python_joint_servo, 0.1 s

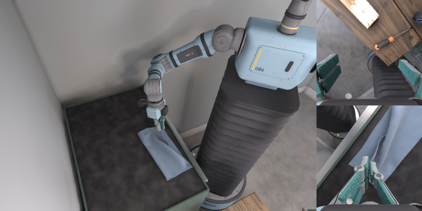R joints 8 55 109 67 -105 -66, 323 -378 74, 2 14 -99, 100 -8 1, 2. L joints 68 0 46 0 -114 0, 551 212 158, 0 0 -100, 0 -100 0, 120. Torso joints 492. Camera 865 -209 833, -64 -21 -74, -34 94 3
right.servo_j([0.145, 0.963, 1.908, 1.164, -1.840, -1.160])
right.gripper.move(0.002)
left.servo_j([1.189, 0.001, 0.801, 0.001, -1.990, 0.000])
left.gripper.move(0.120)
torso.move(0.492)

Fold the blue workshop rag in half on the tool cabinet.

right.servo_j([0.172, 1.046, 1.864, 1.292, -1.803, -1.128])
right.gripper.move(0.000)
left.servo_j([1.188, 0.000, 0.802, 0.000, -1.990, 0.000])
